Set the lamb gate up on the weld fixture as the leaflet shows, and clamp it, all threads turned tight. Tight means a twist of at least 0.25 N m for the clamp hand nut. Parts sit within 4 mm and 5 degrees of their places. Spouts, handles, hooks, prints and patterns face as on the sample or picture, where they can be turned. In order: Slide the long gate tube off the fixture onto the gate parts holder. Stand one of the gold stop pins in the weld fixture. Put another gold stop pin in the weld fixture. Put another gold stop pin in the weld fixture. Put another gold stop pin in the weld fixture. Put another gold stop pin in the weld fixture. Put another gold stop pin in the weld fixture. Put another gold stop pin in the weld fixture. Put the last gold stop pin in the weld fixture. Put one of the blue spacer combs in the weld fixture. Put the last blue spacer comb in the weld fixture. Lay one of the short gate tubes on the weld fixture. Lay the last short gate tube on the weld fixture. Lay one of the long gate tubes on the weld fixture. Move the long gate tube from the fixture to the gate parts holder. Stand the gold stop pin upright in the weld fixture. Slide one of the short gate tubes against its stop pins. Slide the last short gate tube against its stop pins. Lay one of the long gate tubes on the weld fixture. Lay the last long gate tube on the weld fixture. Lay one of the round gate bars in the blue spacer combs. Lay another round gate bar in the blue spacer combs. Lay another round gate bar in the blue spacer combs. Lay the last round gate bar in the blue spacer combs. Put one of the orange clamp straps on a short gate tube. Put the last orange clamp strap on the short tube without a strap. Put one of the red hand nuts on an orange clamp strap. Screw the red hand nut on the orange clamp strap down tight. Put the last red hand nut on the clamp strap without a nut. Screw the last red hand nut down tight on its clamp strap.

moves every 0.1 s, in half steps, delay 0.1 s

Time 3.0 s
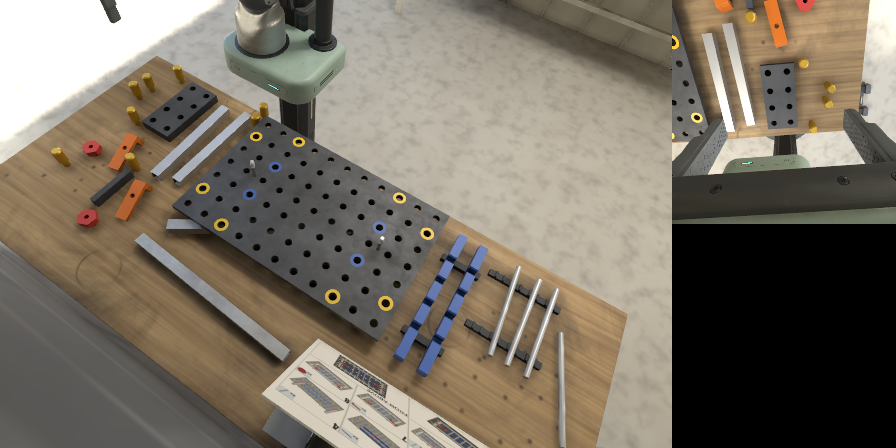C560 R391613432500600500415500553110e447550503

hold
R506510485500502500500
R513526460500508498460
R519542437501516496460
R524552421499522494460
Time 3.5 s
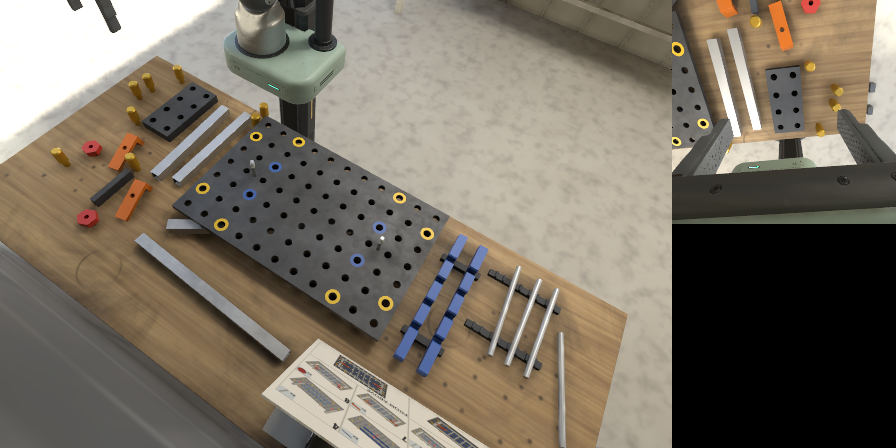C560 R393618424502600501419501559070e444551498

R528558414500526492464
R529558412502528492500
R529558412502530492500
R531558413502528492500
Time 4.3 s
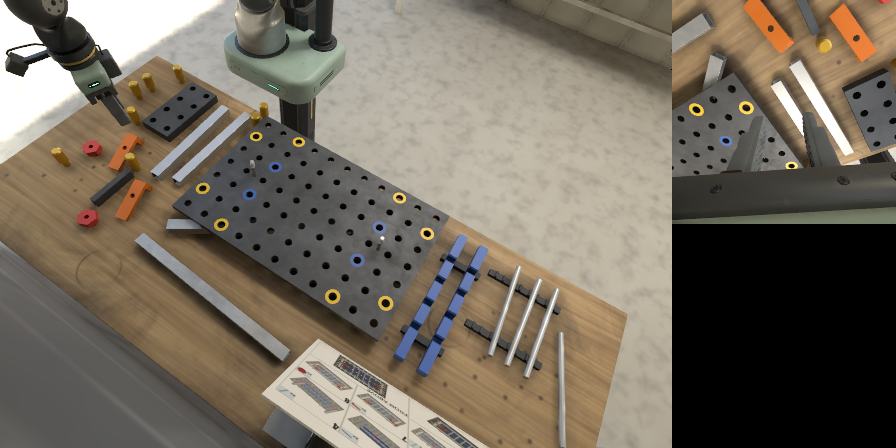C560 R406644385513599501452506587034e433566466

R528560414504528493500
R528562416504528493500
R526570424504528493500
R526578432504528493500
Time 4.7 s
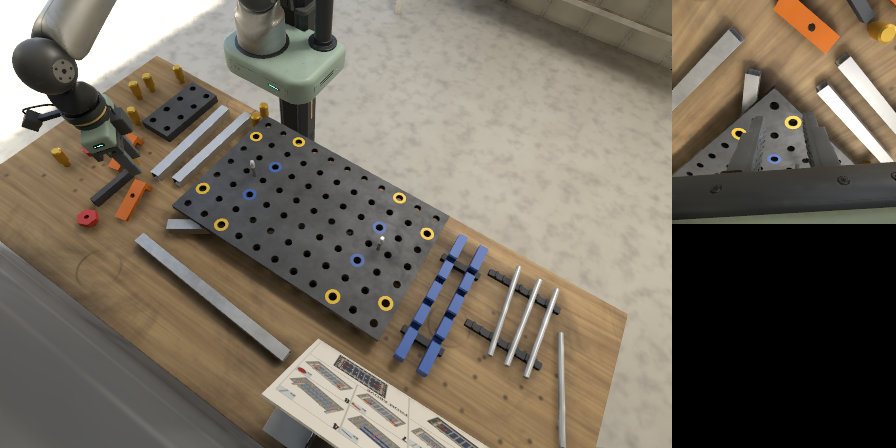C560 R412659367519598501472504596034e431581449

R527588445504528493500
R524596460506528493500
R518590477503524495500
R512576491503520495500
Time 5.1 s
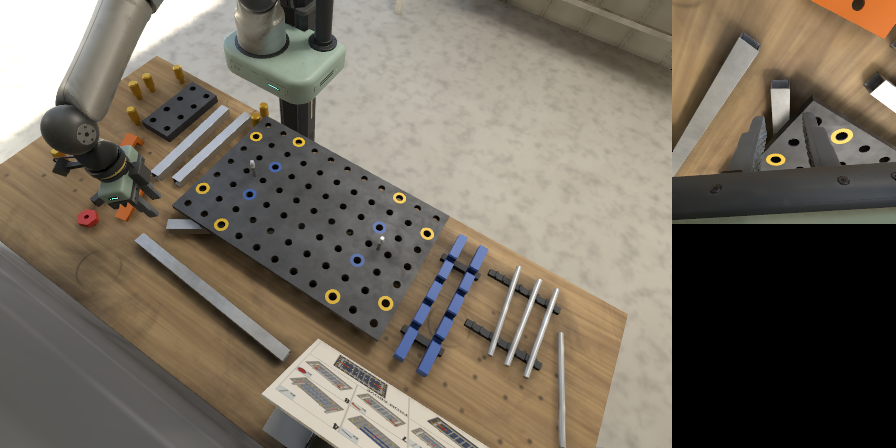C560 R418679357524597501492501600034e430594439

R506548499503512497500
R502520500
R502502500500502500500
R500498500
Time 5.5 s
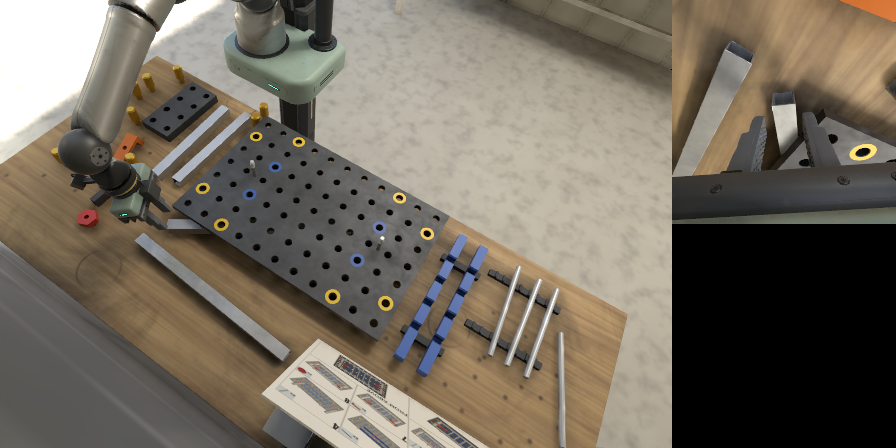C560 R419685357526597501498500600034e430597437

hold
R500508500498498500500
R502524500498496500500
R504536501
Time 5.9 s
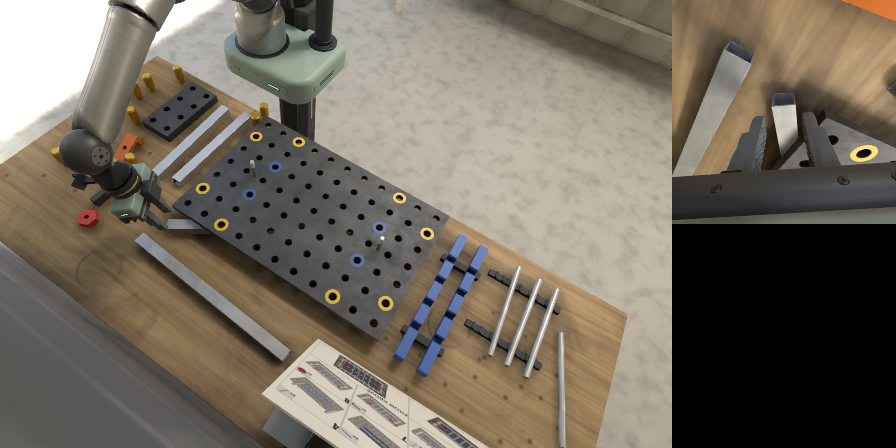C560 R419687357526597500497500600034e429597437

R506536501
R508532500
R508528500
R506520501
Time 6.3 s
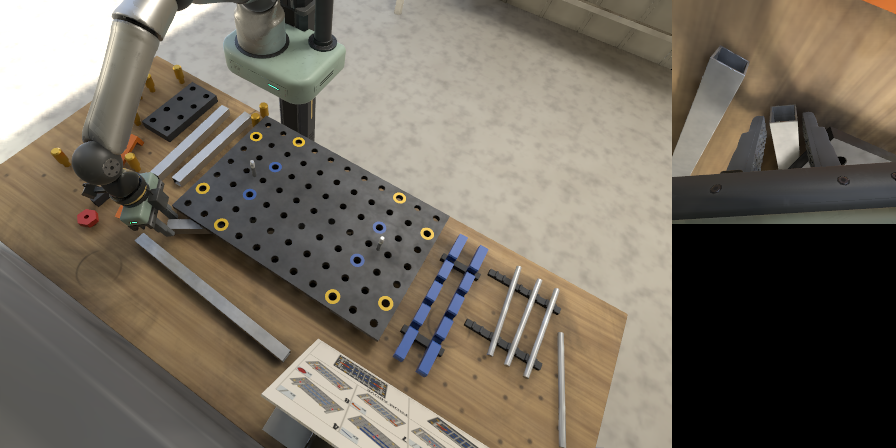C560 R420695357526597500497500600034e429600436

hold
hold
R500500500500500500466
hold
hold
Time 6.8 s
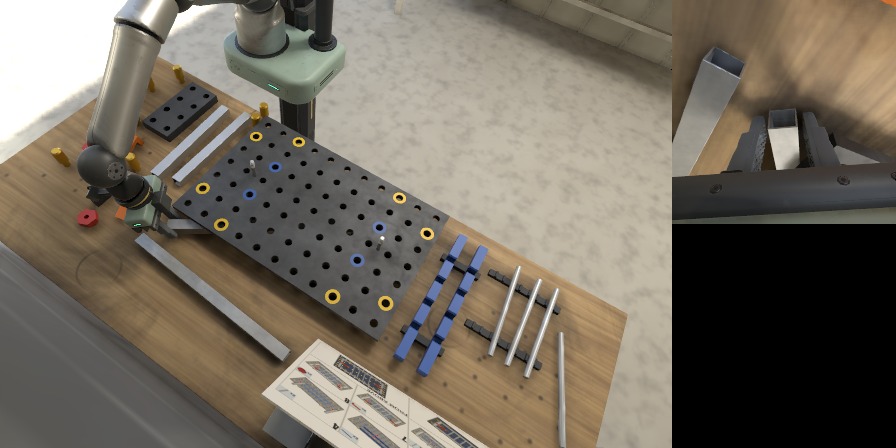C560 R421696357526597500497500600024e430600435

hold
R498500500
R492498500500506500500
R481498502500514500500
R470498503500520500500
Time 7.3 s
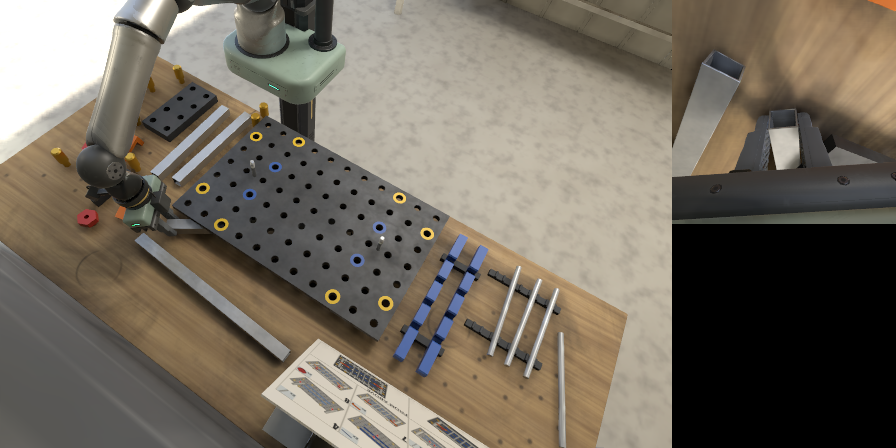C560 R419696358525597500501500600025e429600436

R464498504499524498500
R462498504499526498500
R464498504500524500500
R472498504500522500500
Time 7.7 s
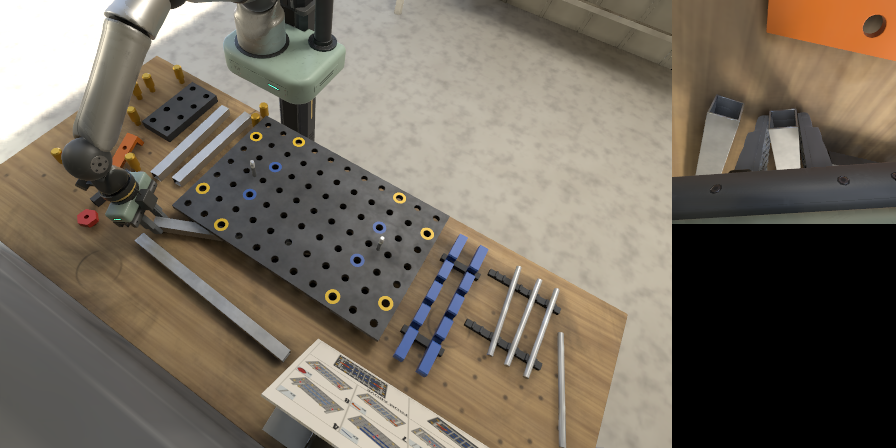C560 R411696359525597495518500598025e426599437

R477498503500524500500
R484500500498526500500
R490500500499524498500
R494500501500524498500
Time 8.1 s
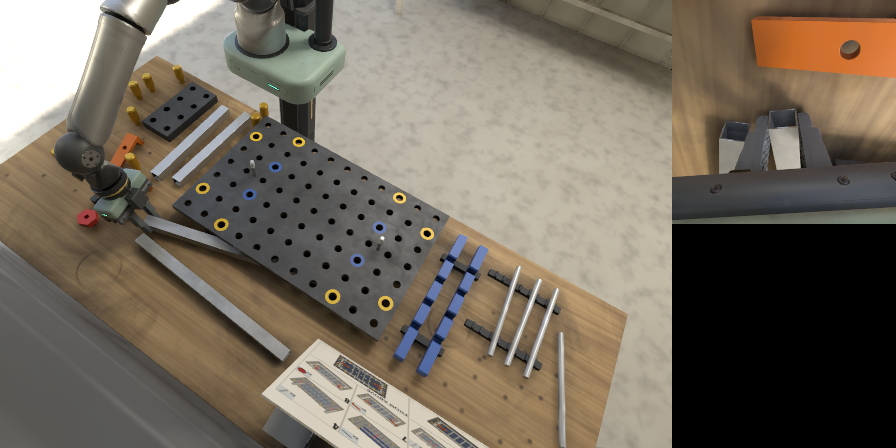C560 R407696359524597491534501594025e426597438

R496500501500524498500
R498500500500520500500
R498500500500516500500
hold
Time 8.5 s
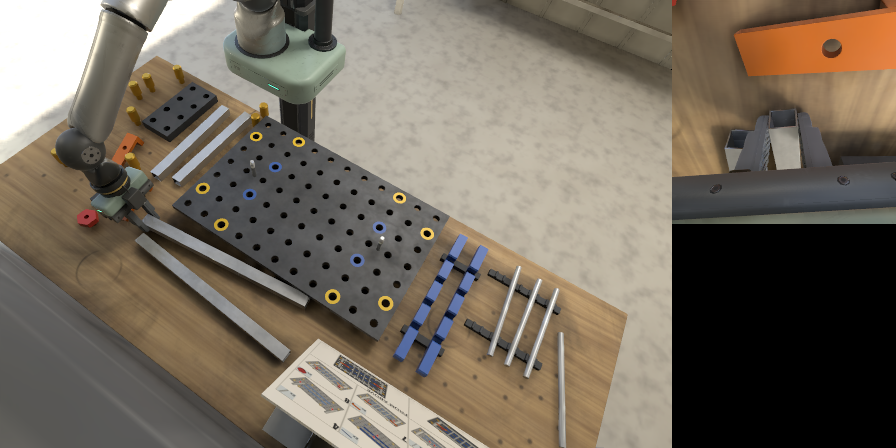C560 R407696359522597488547500588025e427596439

hold
R500500500499502498510
R500500500499502498507
hold
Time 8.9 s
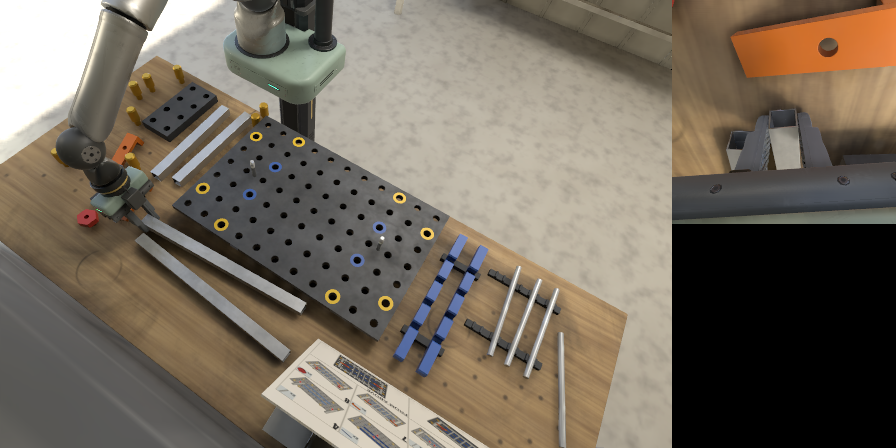C560 R406696359523597487548500588032e427596439

hold
hold
R500484500
R496460501
R492452506500496502500
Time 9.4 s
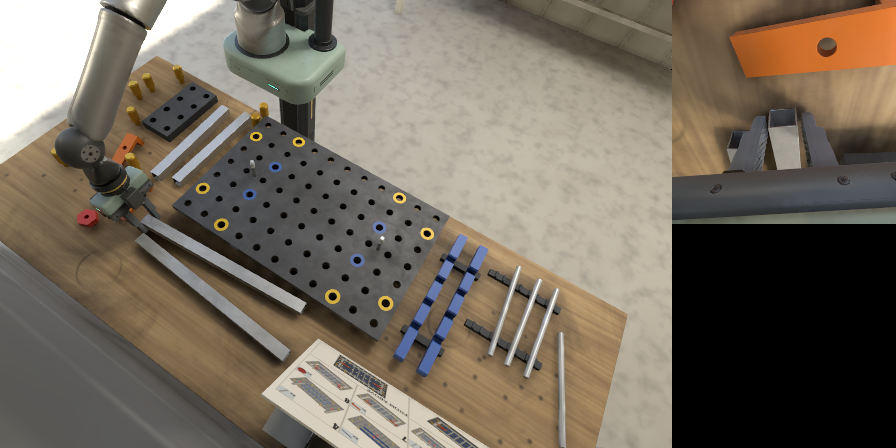C560 R406693359523596487549500587032e427594440

R491462510499488504506
R492470517498478508500
R488472526498470510500
R484474533496468509500
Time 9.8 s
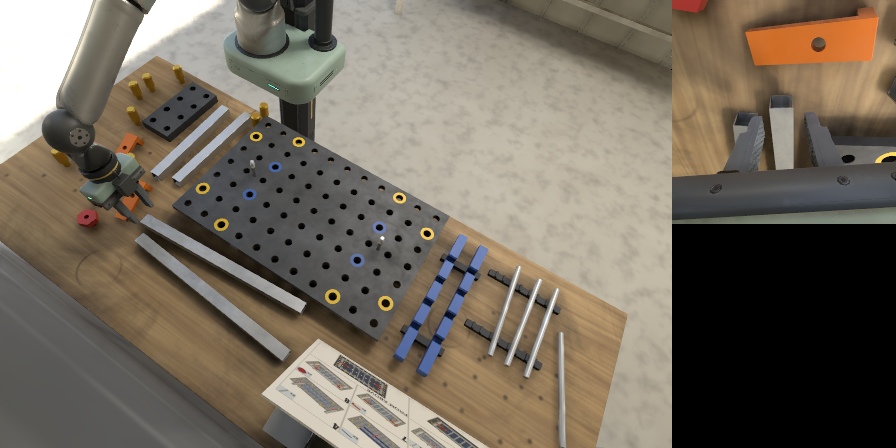C560 R404685362520597488537503593038e427588444

R483480539498466510500
R484484542498464510500
R484488542498466510500
R482488543500466510500
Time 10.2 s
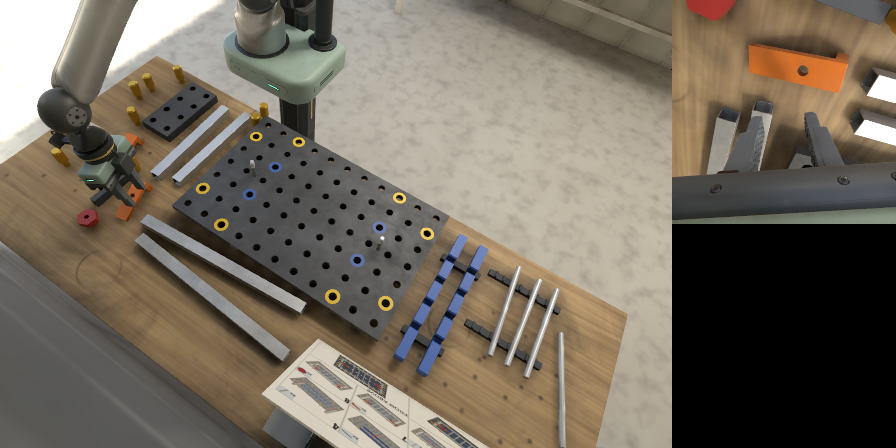C560 R401680371516598490511508599038e427581450

R482488543500466508500
R482490543500466508500
R482490541500464508500
R484488542500464508500
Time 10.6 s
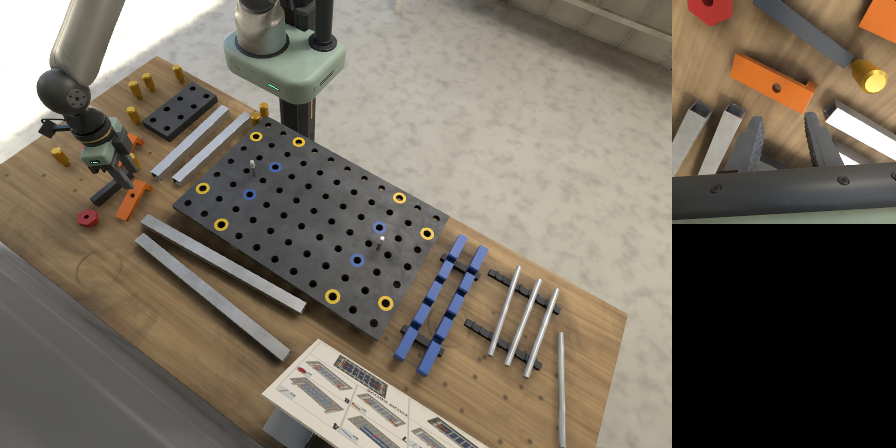C560 R397678381511599494484508598038e426576456

R482488543500466508500
R482488543500466508500
R482490543502466509500
R482494541503466507500
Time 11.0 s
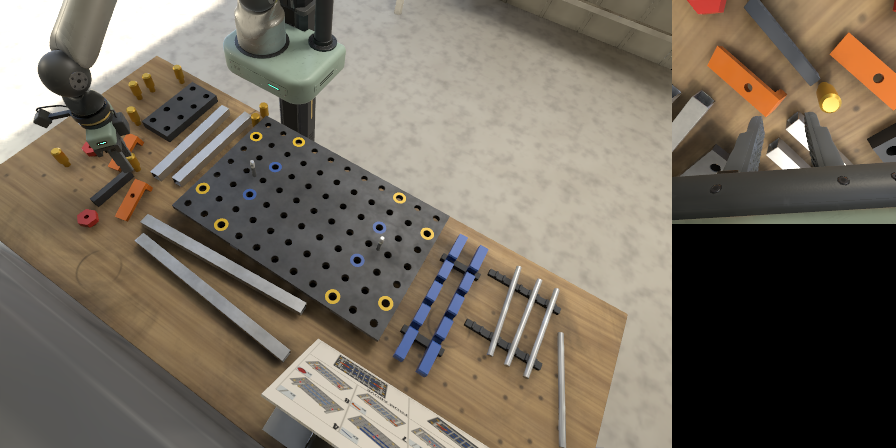C560 R393675390506600496458506591038e426571463

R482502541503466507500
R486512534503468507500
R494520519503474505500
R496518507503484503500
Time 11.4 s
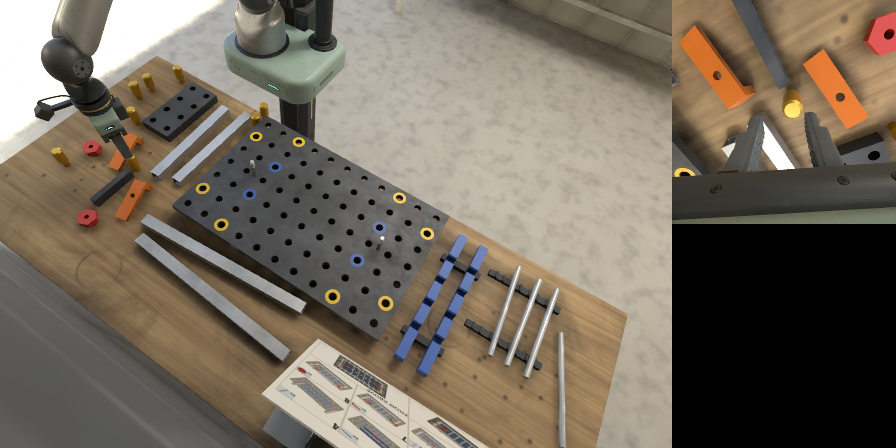C560 R390677398502600498437502577038e425569465

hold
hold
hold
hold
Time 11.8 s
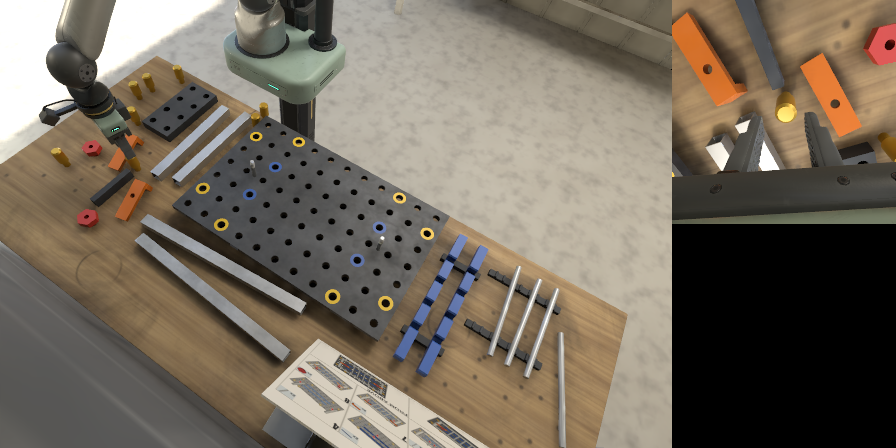C560 R389678399501600500433501574038e425570465

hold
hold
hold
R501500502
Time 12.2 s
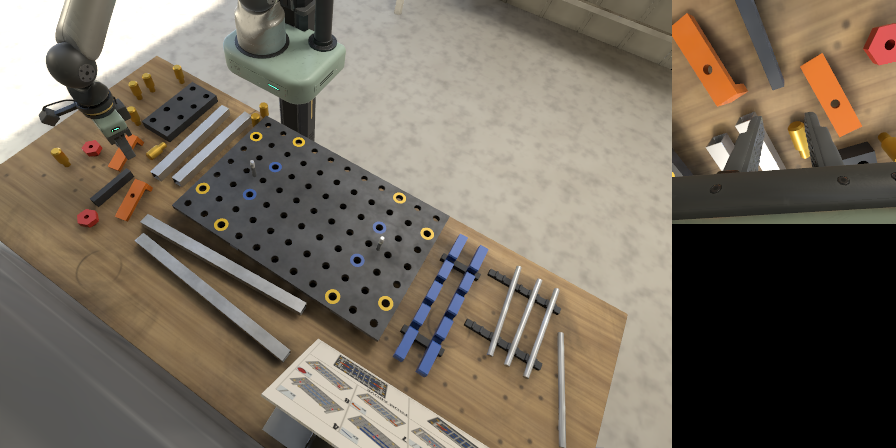C560 R389678399501600500433501574038e425570465

R505500505505498497500
R506504508512492491500
R506512508520488486500
R508514510524488483500
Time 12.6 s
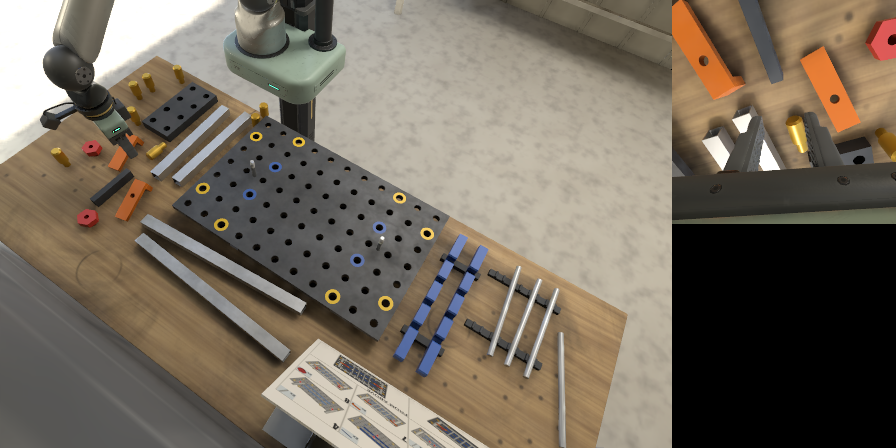C560 R390680400507599509429499571038e423573462

R510514511527486480500
R507514512528486478500
R507514512528486478500
R507512512526486477500
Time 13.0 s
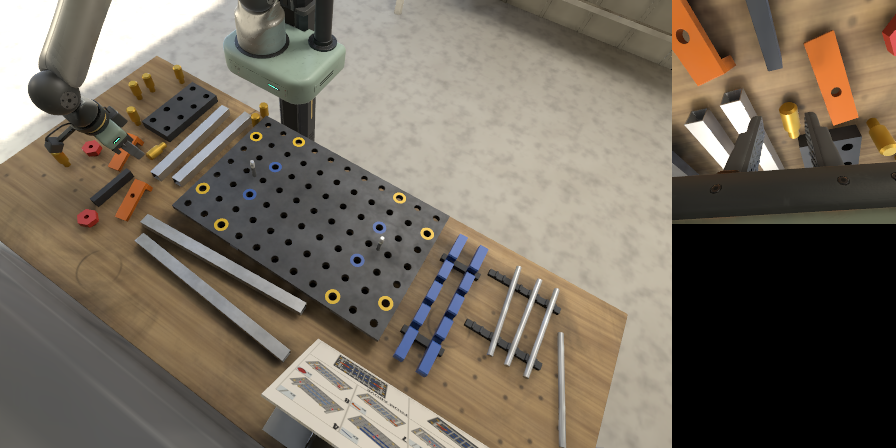C560 R392682403521593530422497562038e417583454

R506512510524488477500
R506510510521490480500
R504506507516492485500
R503504503508496492500
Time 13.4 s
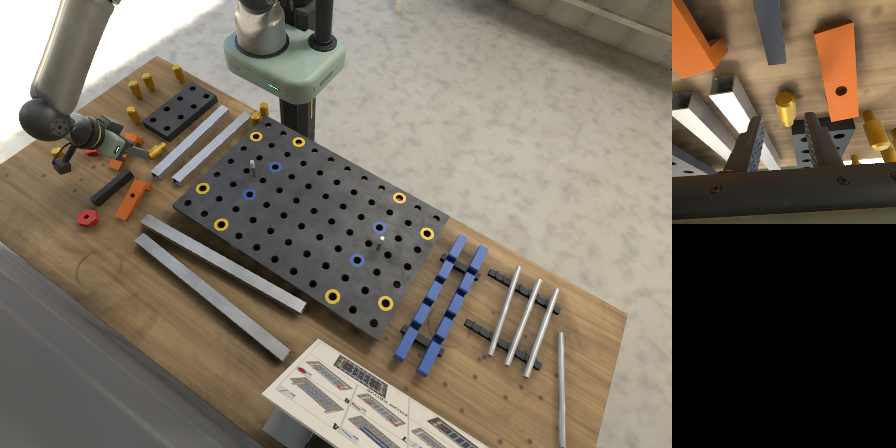C560 R394684404531583546417500556038e413593448

R500502500503498497500
hold
R500500500
R501504502
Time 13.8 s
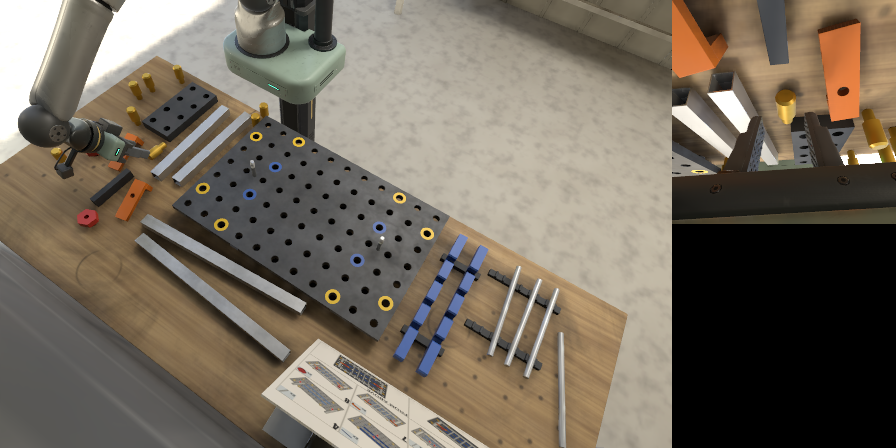C560 R394685405532582548416500555038e412594448

R504516509500502500500
R508530518501504502500
R511538523
R513536522500502500500
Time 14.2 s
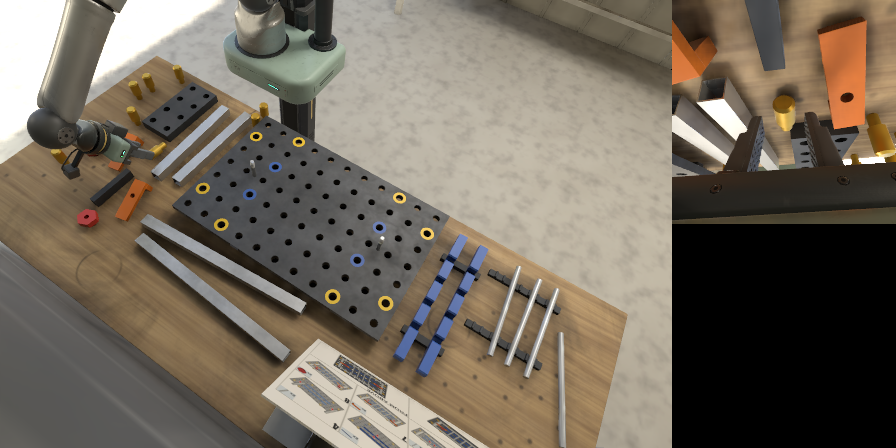C560 R395690408532582548417499556038e412594448

R510532517
R509524514
R506514508
hold
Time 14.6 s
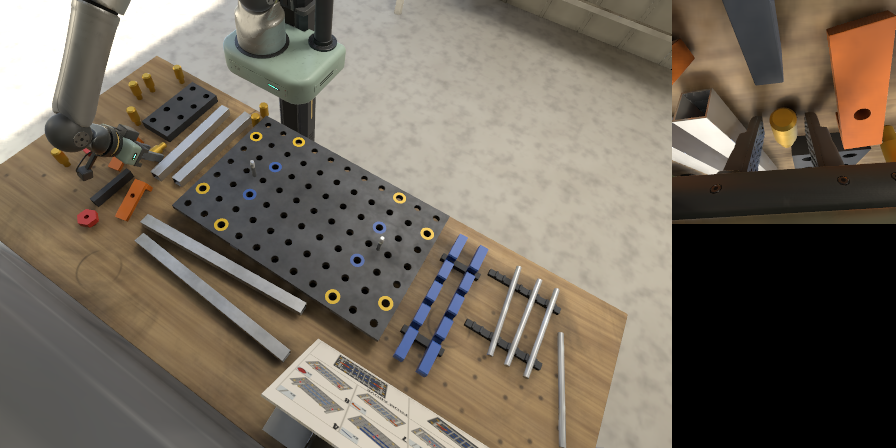C560 R397696411532582547418500557038e412594448

hold
R500500500500500500462
hold
hold
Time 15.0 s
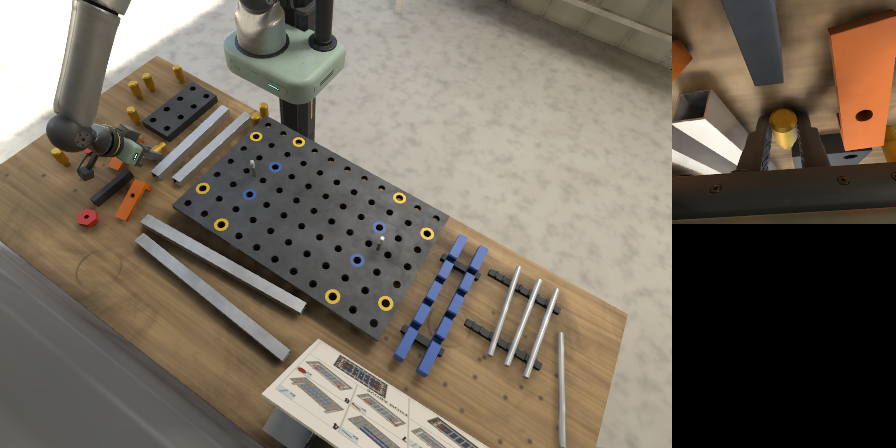C560 R397696411532582547418500557023e412594448

hold
R500486500
R500458500
R500442498498500501500
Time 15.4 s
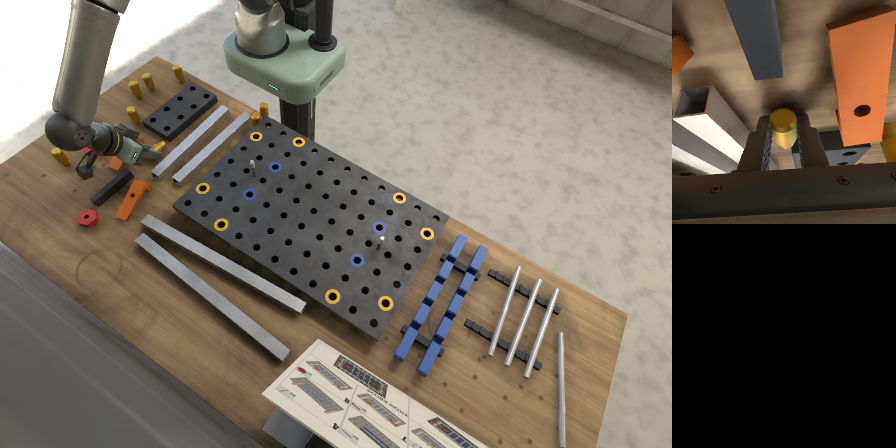C560 R397692411532582547418500557022e413591450

R503444497495500503500
R509450490490500506500
R517454479481500512500
R528464469473498518500
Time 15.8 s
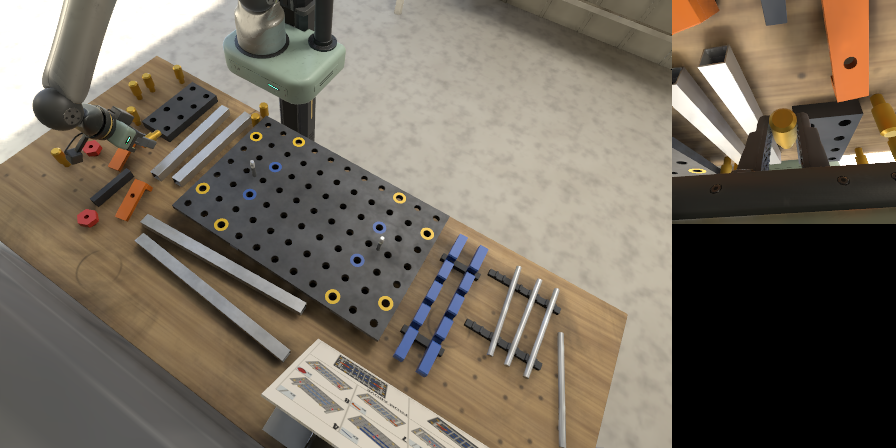C560 R399680408527588540418500557022e417582455

R536476461471498520500
R541486454469500519500
R542492452469500519500
R544496453469500519500
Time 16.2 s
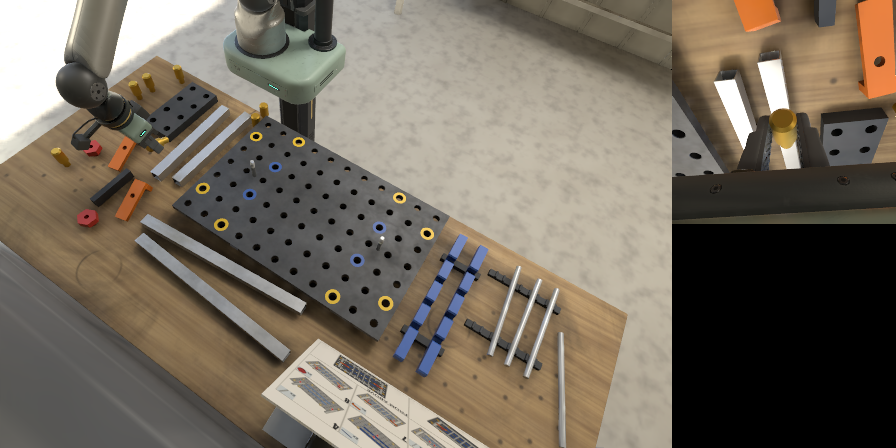C560 R408677399513598518417500556022e427572461

R544498453471500520500
R544496453471498518500
R544494453469498519500
R542494452469500519500
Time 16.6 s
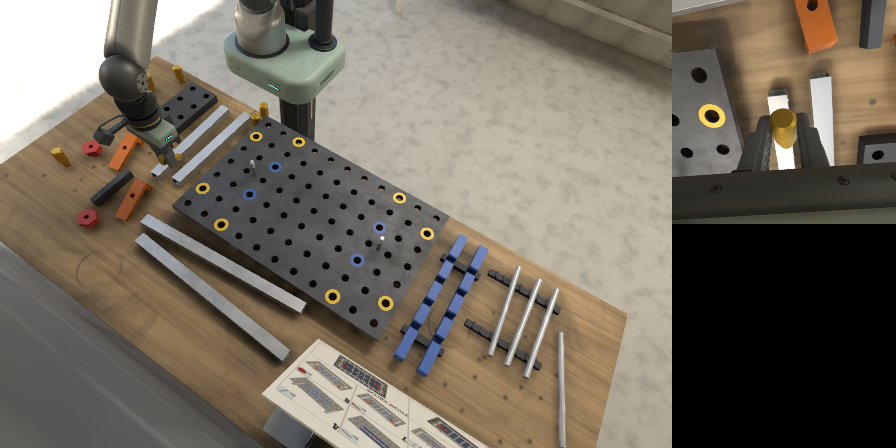C560 R418676388498600495417501555022e437567464

R544494453469500519500
R544494453471500520500
R544492453471500520500
R544494453471498520500
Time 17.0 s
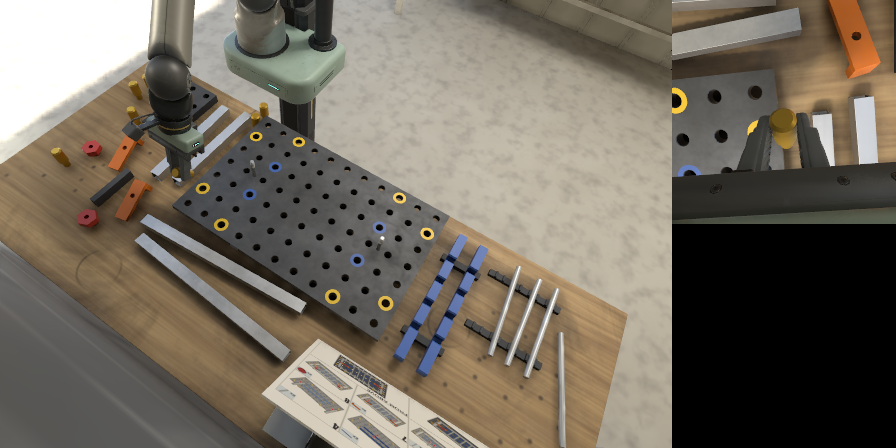C560 R427675378483595473417501555022e448564465

R543492455471498520500
R543492455471500520500
R541492458473500518500e597514490
R540494460473500518500e611524491
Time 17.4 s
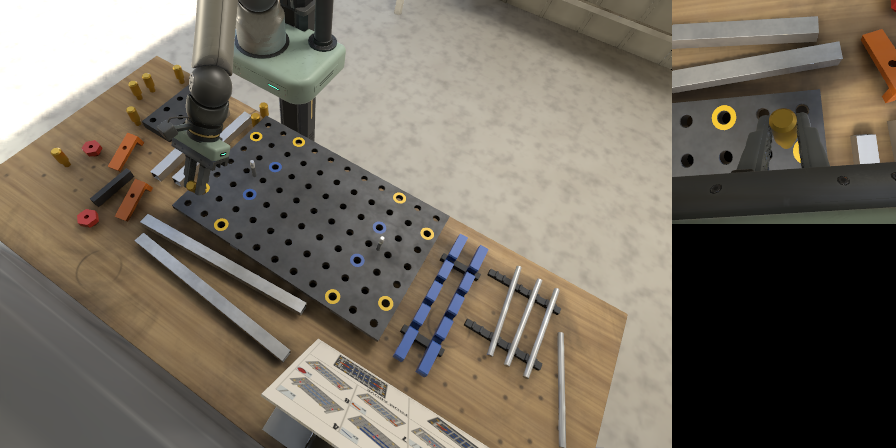C560 R437674368470583453416501554022e467566463

R538494462473500518500
R538494462473500518500
R538494460473500518500
R538496462473500518500
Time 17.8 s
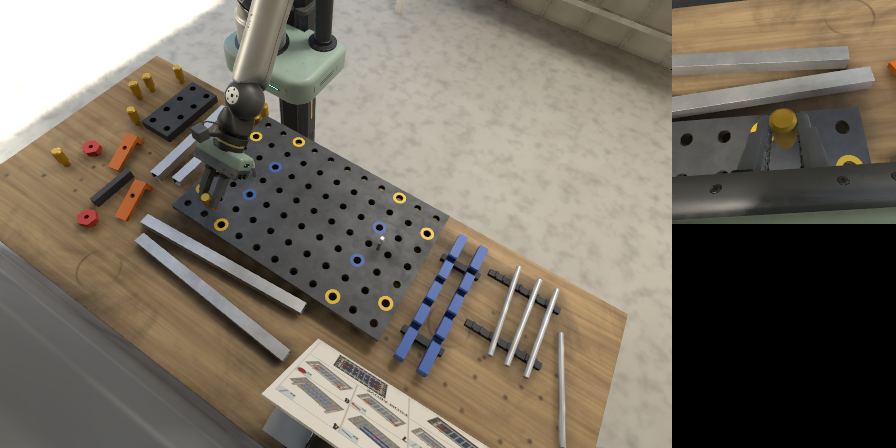C560 R445673359461567438416500554022e498578461

R527510473480500514500
R513522487488500509500
R501520496
hold
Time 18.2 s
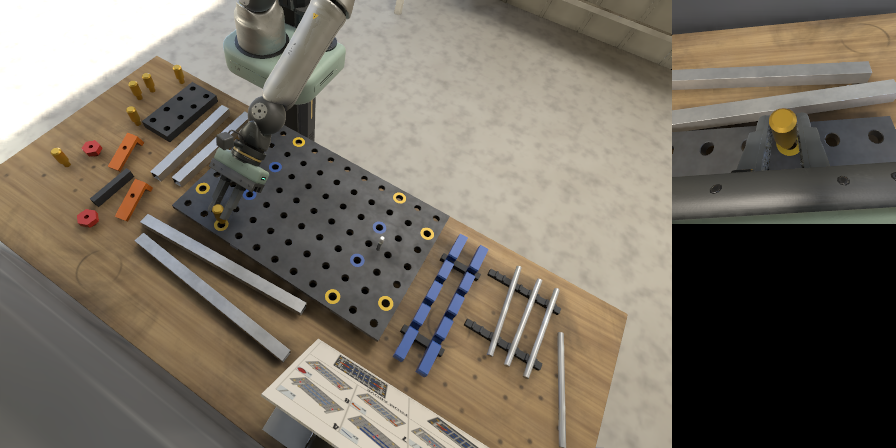C560 R449676355456557431415500553022e517595461

hold
hold
R496502501495500503500
R492504500493500504500
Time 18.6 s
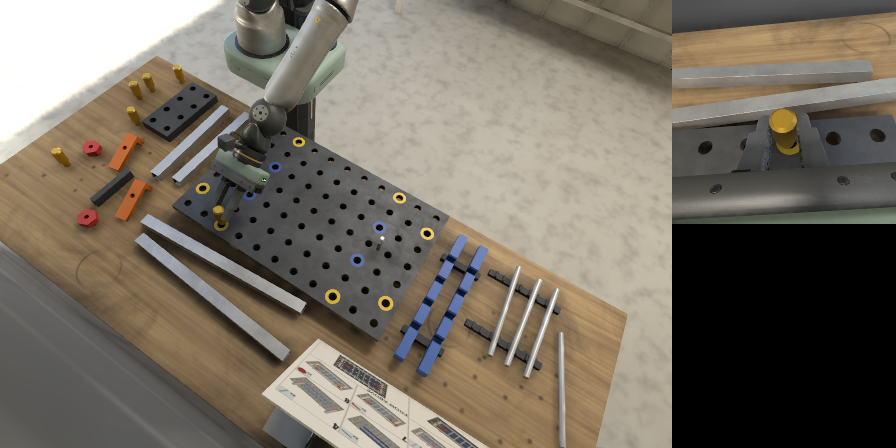C560 R449676355456556430416500554022e518597461

R496510499495500503500
R496516499
R500520500
R502520500
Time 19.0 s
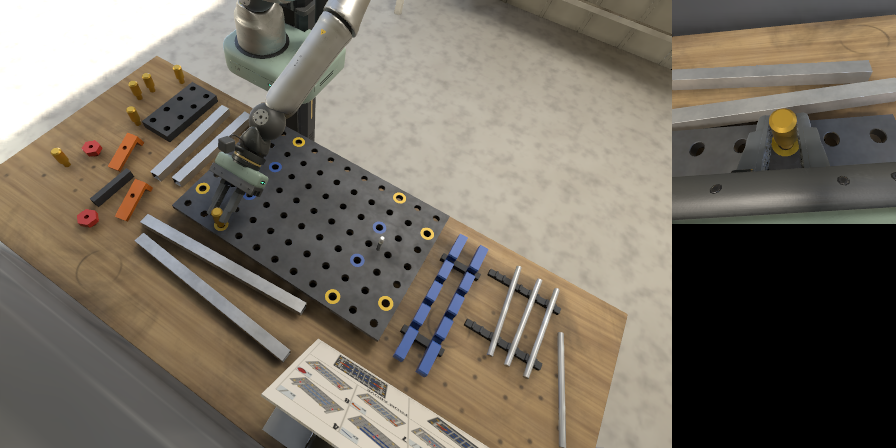C560 R448680355455554429416500554022e522603460

R500520502
R500520500
hold
hold
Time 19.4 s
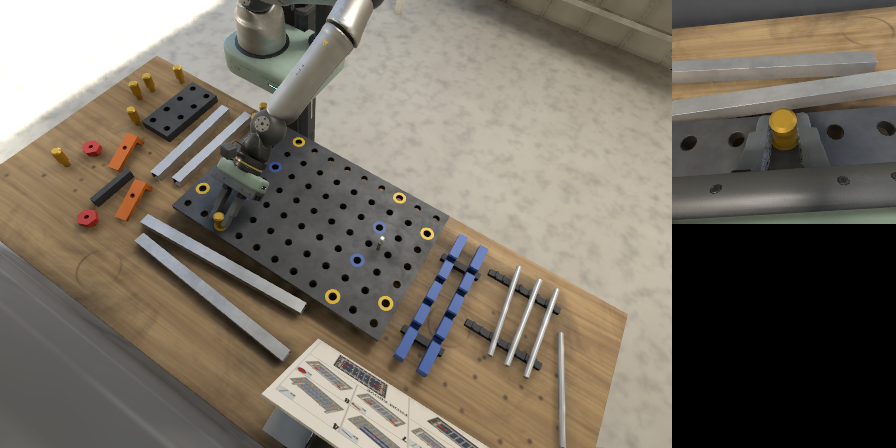C560 R448683355455554429416500554022e523607459

R500502502500500500512
hold
hold
hold
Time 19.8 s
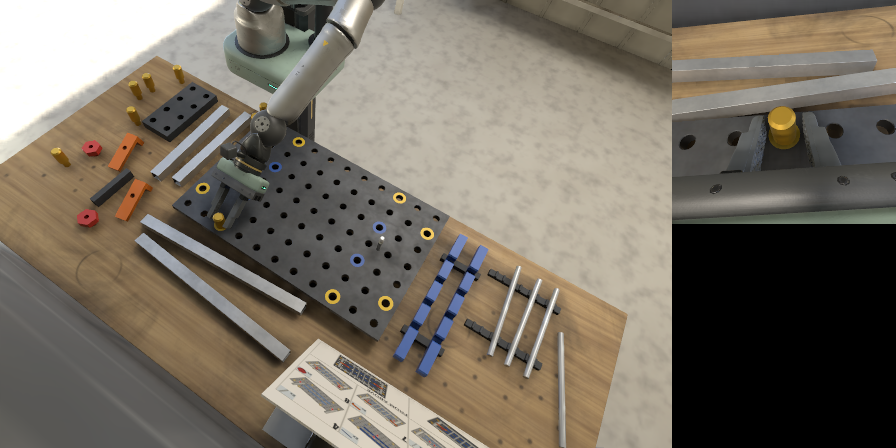C560 R448683355455554429416500554034e524607459

R501496502
R507476512
R511452525500500498500
R498448543504504491500
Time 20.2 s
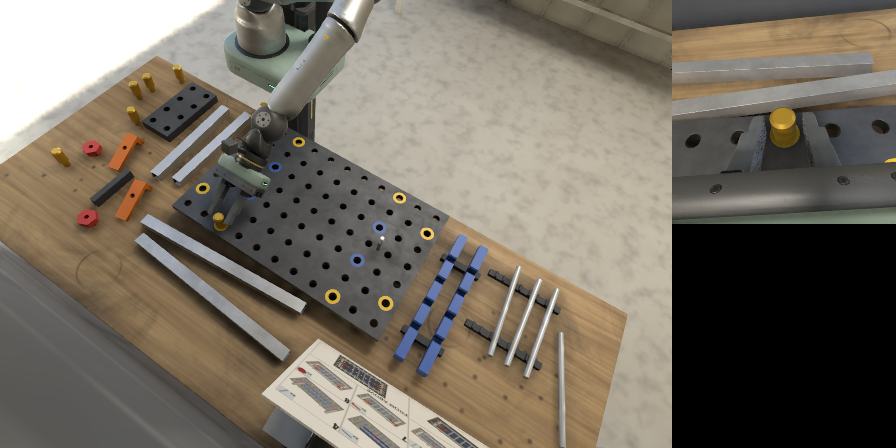C560 R449678358455554429416500554034e523601462

R478456559510510482504
R451474569512512474500
R433492575515514471500
R425504577517516471500
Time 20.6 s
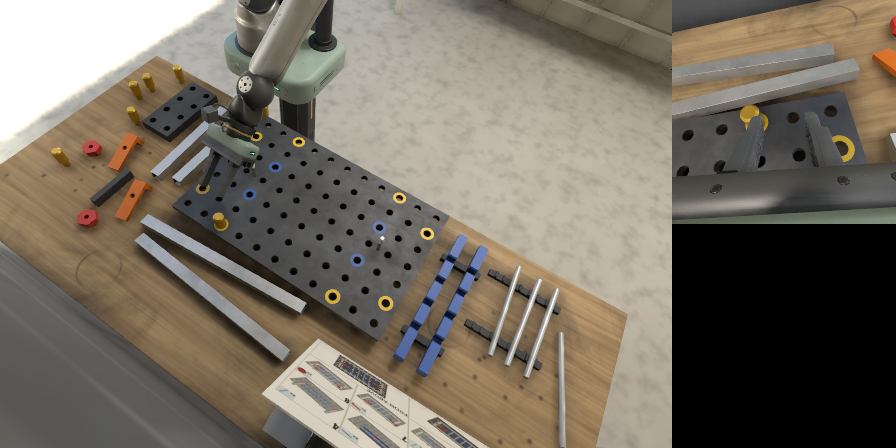C560 R440672373460568438422510561038e502575468

R427504575515516473500
R438502566514514476500
R446500555513512480500
R451500550510512482500
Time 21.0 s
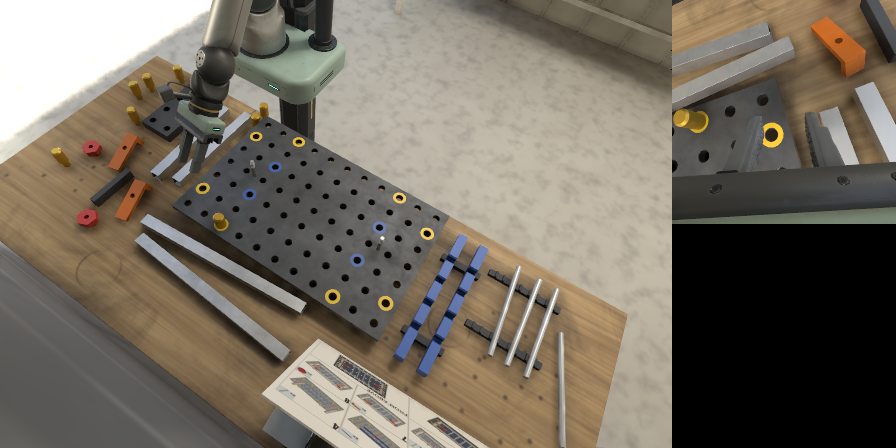C560 R426673387467580450431516571038e472560473

R451500550510512482500
R451500552512512484500e412480533
R449500554514512483500e431488531
R442504563515516481500e439492531
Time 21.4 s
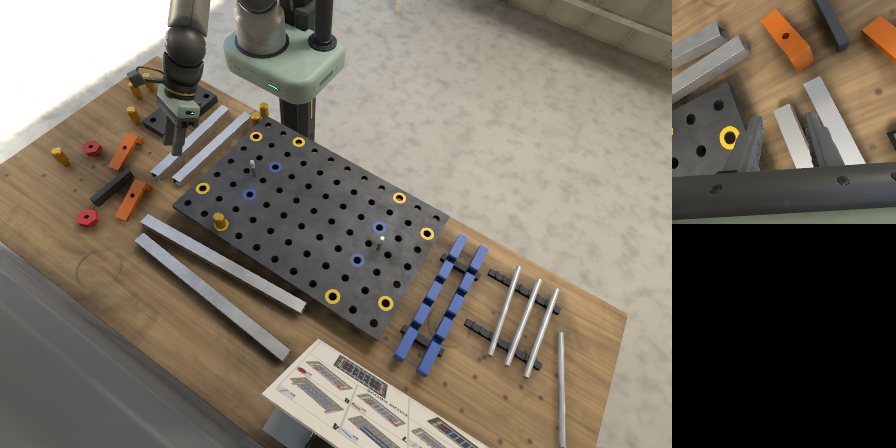C560 R415673399474588460440518578038e453555481

R430502572517518479500e441494532
R424502579520520478500e449496527
R424500579520522478500
R426502579521522478500
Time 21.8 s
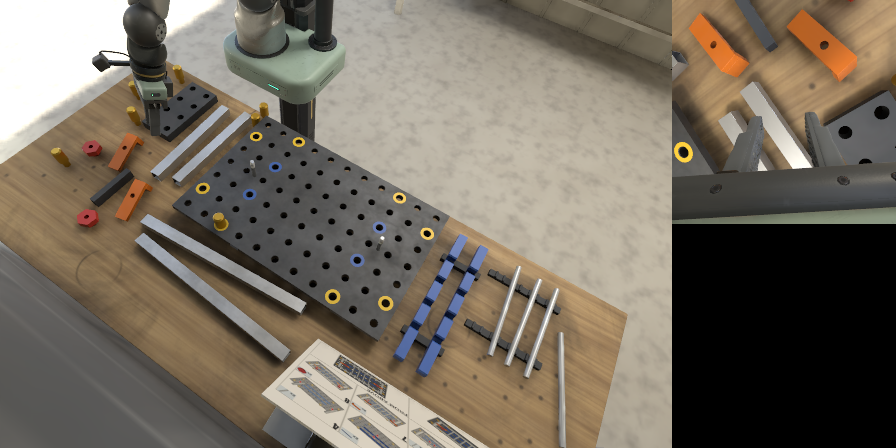C560 R399673416484596476456515589038e442555487

R426500579521522480500
R425502577521520482500
R429506574522520485500
R449522554519518488500
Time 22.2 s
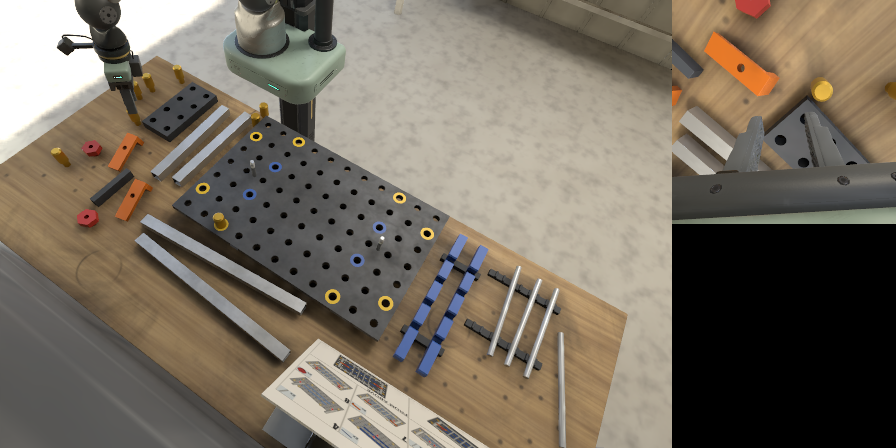C560 R383673433496600493472506596038e434556487

R472534533514514491500
R488526516
R495510505502502499500
hold
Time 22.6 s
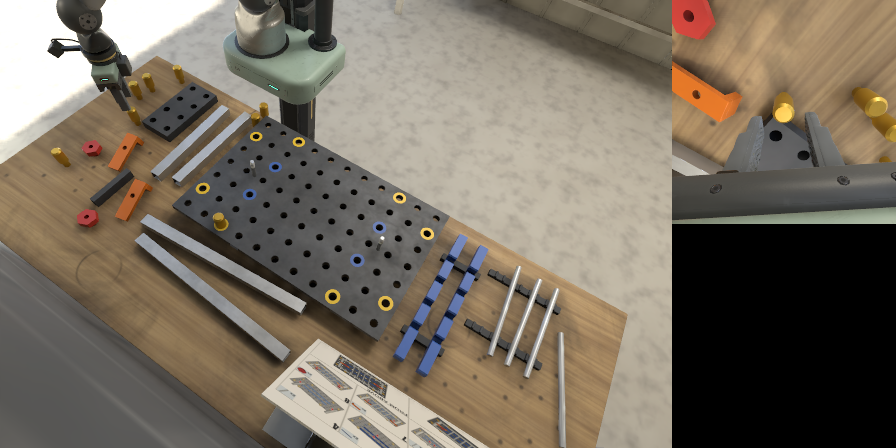C560 R380678437500600500479500598038e429559483

R500500498
hold
hold
R500518498
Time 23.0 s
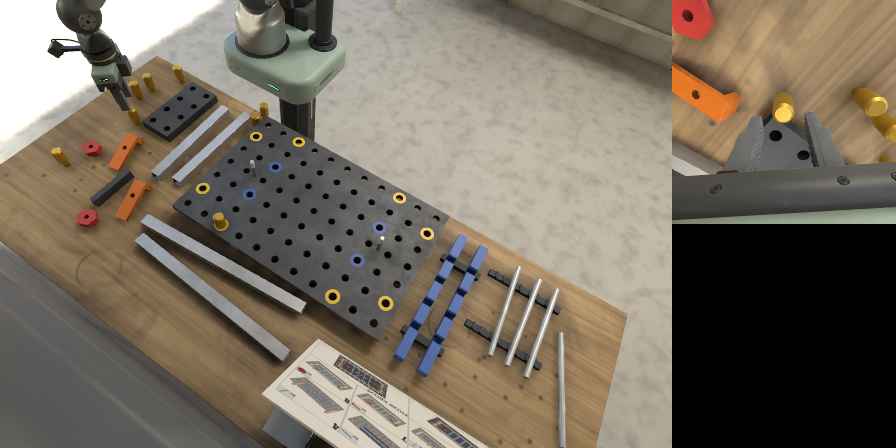C560 R380678437500600500479500598038e429559483

R500538498
R500544498502500500500
R500540500
R500536500
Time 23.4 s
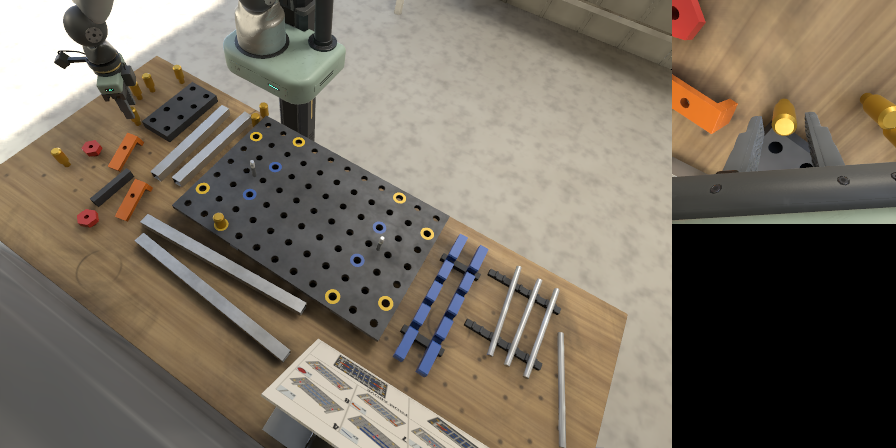C560 R380687437500600501479499598038e425562479

R500530500
R500516500
hold
hold
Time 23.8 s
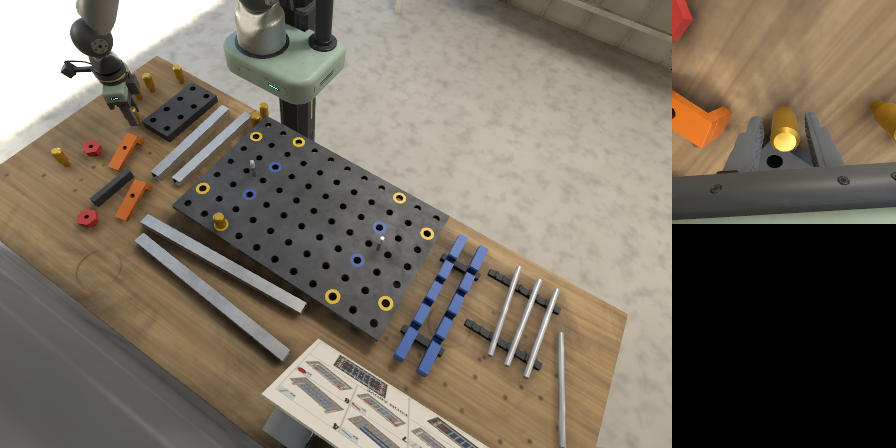C560 R380691437500600501479499598038e424564477

R500500500500500500462
hold
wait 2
R500496500
R500472500
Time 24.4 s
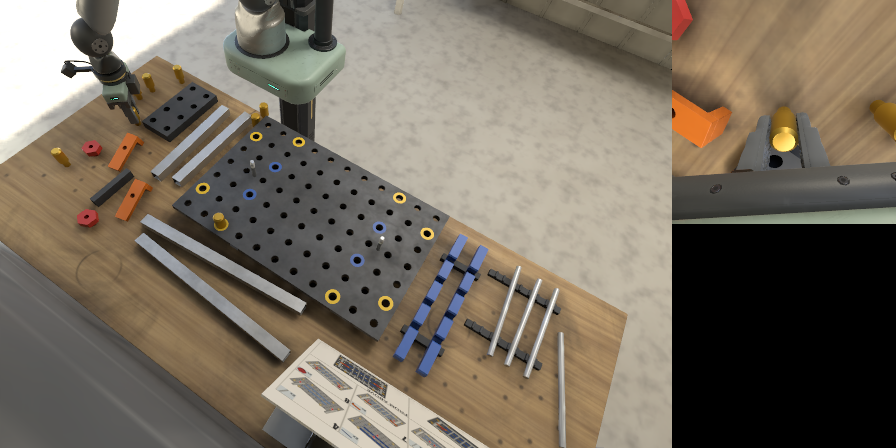C560 R380691437500600501479499598023e424564477

R503446497500498502500
R521442480500488500500
R541452458500476500500
R557470439500468500500
